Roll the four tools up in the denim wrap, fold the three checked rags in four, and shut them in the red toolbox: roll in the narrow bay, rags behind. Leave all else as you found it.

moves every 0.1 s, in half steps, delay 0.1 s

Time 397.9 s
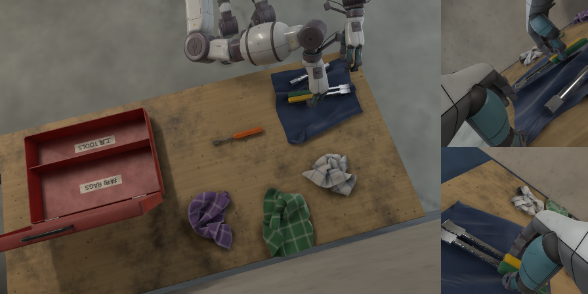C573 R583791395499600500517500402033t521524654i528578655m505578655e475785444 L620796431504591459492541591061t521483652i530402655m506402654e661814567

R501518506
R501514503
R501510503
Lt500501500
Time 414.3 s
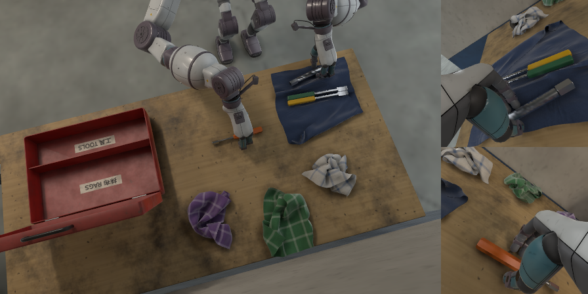C573 R515799358500600500528500404042t521527653i530589654m506589654e425783454 L592800426500600500454500589023t521463654i530421655m506420654e641811521

Lt500495500i500506500m500505500
Lt500494500i500501500m500505500
Lt500500499m500502500
Lt501489497i500508498m500504499
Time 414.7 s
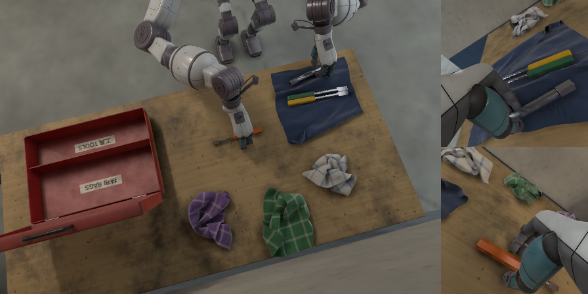C573 R515799358500600500528500404042t521527653i530589654m506589654e425783454 L592800426500600500454500589016t521460654i530424655m506424655e641811521

Lt502481494i500514496m500507497
Lt502476492i500518494m500508496
Rt500502500m500498500
Rt500505500i500497500m500496500
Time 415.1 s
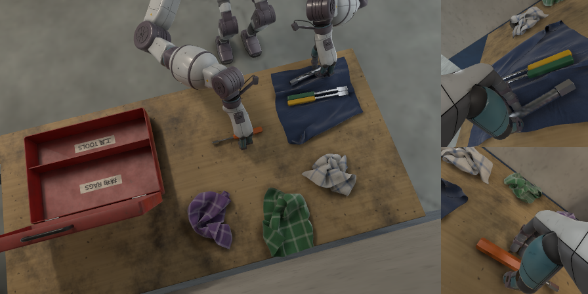C573 R515799358500600500528500404042t521527653i530589654m506589654e425783454 L592800426500600500454500589013t521459653i530426655m505425654e641811521

Rt500505500m500496500
Rt500505500m500496500
Rt500504500i500497500m500496500
Rt500504500m500496500
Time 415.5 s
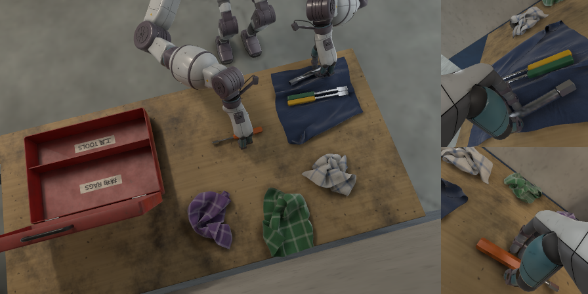C573 R515799358500600500528500404032t522533653i530587654m506584654e425783454 L592800426500600500454500589013t521459653i531426655m505425654e641811521

Rt500504500i500497500m500496500
Rt500504500i500497500m500496500
Rt500504500i500497501m500496500
Rt500504500i500497501m500496500
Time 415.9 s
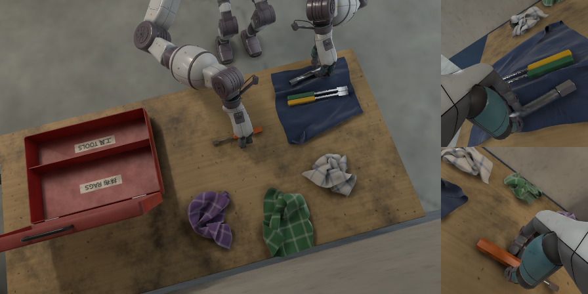C573 R515799358500600500528500404024t522537653i530583654m506579654e425783454 L592800426500600500454500589013t521459653i531426655m505425654e641811521

Rt500499500i500496500m500501500
R500502500i500494500
R500504500i500494500
R500504500t500506499i500498500m500498500
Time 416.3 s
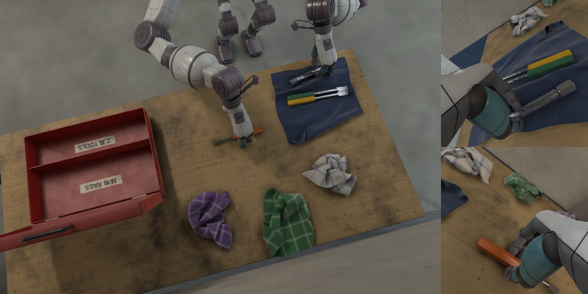C573 R515799358500600500528500404022t522536654i530579655m506580654e425783454 L592800426500600500454500589013t521459653i531426655m505425654e641811522

Rt501515497i500495498m500495499
Rt502522494i500490496m500493498
Rt502522493i500488495m500494497
Rt502522493i500486495m500492497
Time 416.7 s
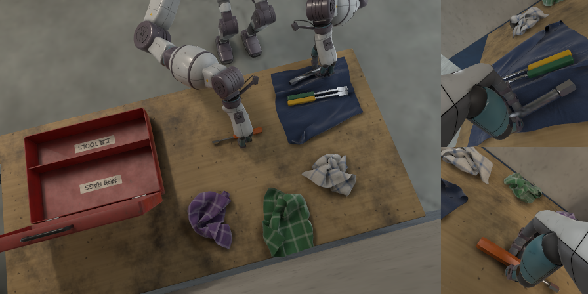C573 R515799358500600500528500404018t522540653i530578655m506578654e425783454 L592800426500600500454500589013t521459653i531426655m505425654e641811522

Rt502521493
hold
R500504500
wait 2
R500502500 L500498500
R500498500 L501494498
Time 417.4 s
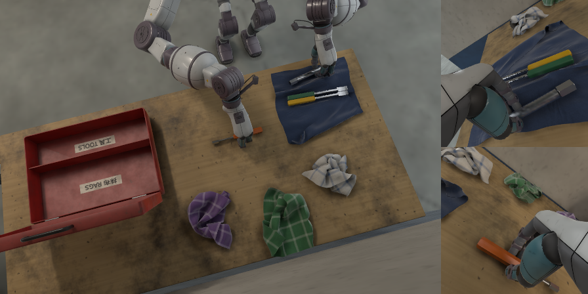C573 R515799358500600500528500404017t522540653i530578654m506578654e425783454 L592800426500600500454500589013t521459653i531426655m505425654e641811522

R501492498 L501488498
R501484498 L501484498
R500476500 L501478498
R501472503 L501476496
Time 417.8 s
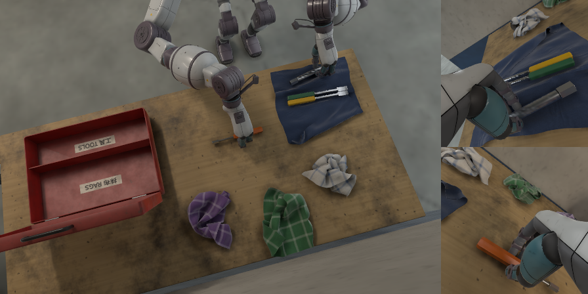C573 R515797358500600500528500404017t522540653i530578654m506578654e425782454 L592798426500600500454500589013t521459653i531427655m505425654e641810520

R505474503 L503476492500504500500
R511476505 L504480488500506500500
R519478511500502500500 L508484481500510500500
R527476514 L510488475500514500500
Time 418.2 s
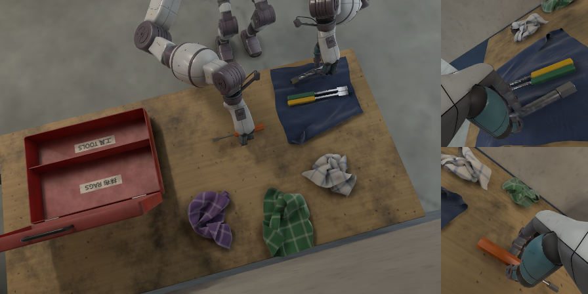C573 R516792359500600500528500404017t522540653i530578654m506578654e426781453 L593793424500600500457500590013t521459653i531427655m505426654e641808518

R532480517500502500500 L512490472498518499500
R534482518500502500500 L512492469498520499500
R535484519500502500500 L510494471500520500500
R535482519500504500500 L509496472499518502500
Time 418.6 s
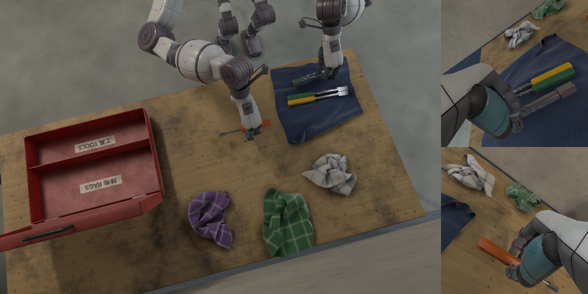C573 R523788363500600500526500403017t522540653i530578654m506578654e430780451 L595791418501600500469500595013t521459653i531427655m505425654e643805516

R535484519 L509500477499516502500
R537486521500504500500 L508506481499512502500
R537488521e521494490 L506510485500510500500
R535490519500502500500 L504514488500508500500
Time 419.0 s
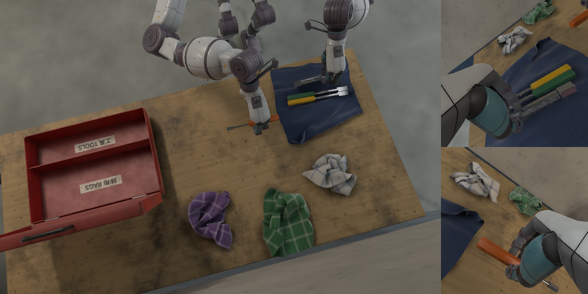C573 R531785367500600500523500403017t522540653i530578654m506578654e436780448 L597793413501600501480500598013t521459653i531427655m505425654e644803516

R534492518500502500500 L502512489497508501500
R530494516 L503512492497506501500
R521494512500502500500 L503508492
R513496506500502500500 L501506496500502500500
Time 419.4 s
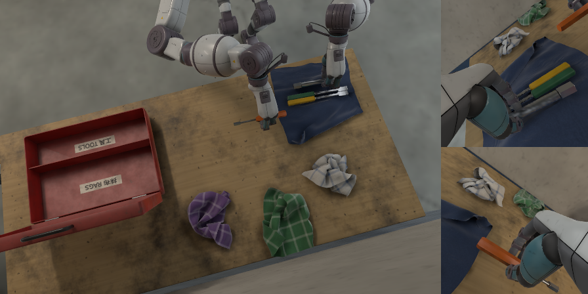C573 R537784370500600500522500403017t522540653i530578654m506578654e439780447 L598795411501600500484500599013t521459653i531427655m505425654e644804517

R505498503
R502498501 L500500500
hold
hold
hold
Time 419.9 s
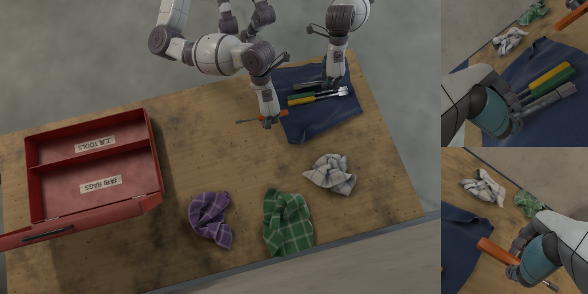C573 R538783371500600500522500402017t522540653i530578654m506578654e440780447 L598795411501600500484500599013t521459653i531427655m505425654e644804518

L500502500
L499506502
L501508503
L501510503501500503500
L501510503
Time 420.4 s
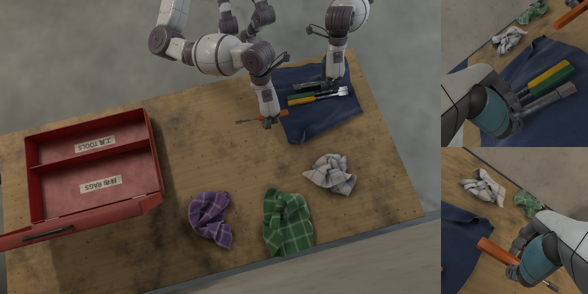C573 R538783371500600500522500402017t522540653i530578654m506578654e441780447 L598797411501600500484500599013t521459653i531427655m505425654e644805518

L499512502
L499510502
L500508500
L500506500
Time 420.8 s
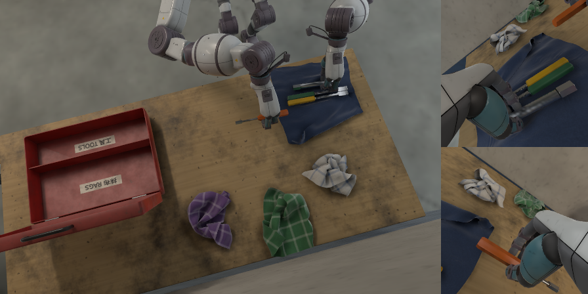C573 R538783371500600500522500402017t522540653i530578654m506578654e441780447 L598799411500600500484500599013t521459653i531427655m505425654e644806520

L500504500
hold
L500500500
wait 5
L499500502i499515495
L501498503t502484495i499510496m501504498
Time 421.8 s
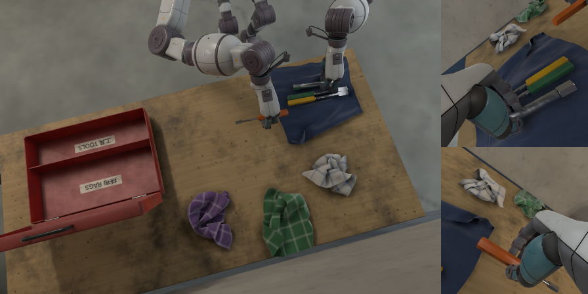C573 R538783371500600500522500402017t522540653i530578654m506578654e441780447 L598800411500600500484500599013t521459653i531427655m505425654e644806520

L501498503t501496498i499500498m501498499
L501496503t500505499i499494499m500494500
Lt500506500i499493500
Lt500507501i500494501m500495501
